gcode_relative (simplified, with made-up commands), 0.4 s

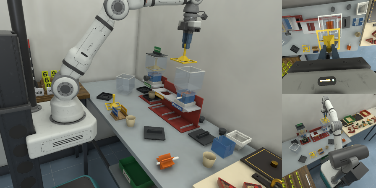R 619 -172 461, 0 0 -100, -7 -100 0, 16. Base. Camera -147 -845 585, 56 74 -38, 82 -57 7

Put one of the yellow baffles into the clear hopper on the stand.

G91 G1 X38.8 Y-12.8 Z-22.6 A0.0 B0.0 C0.0 S1.8
